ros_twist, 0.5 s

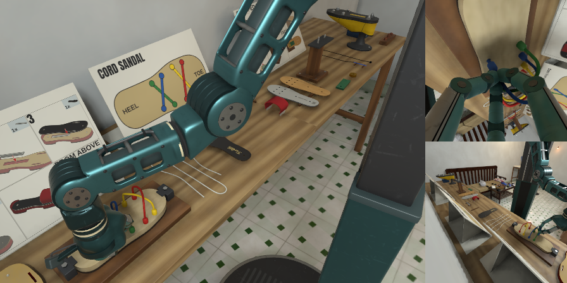R 336 305 82, 31 -51 -80, 48 -64 59, 0, tips 0 -4 153, 8 5 154, -8 4 155. Base. Camera -73 564 669, 42 -67 -62, -85 -52 -1

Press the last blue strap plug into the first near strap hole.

twist: {linear: {x: 0.000, y: 0.000, z: 0.000}, angular: {x: 0.00, y: 0.00, z: 0.00}}
gripper: {position: 0.014}
thumb: {thumb_x: 0.000, thumb_y: -0.050, thumb_z: 0.013}
index: {index_x: 0.049, index_y: 0.026, index_z: 0.019}
middle: {middle_x: -0.055, middle_y: 0.030, middle_z: 0.021}
cmd_vel: {linear: {x: 0.000, y: 0.000}, angular: {z: 0.000}}
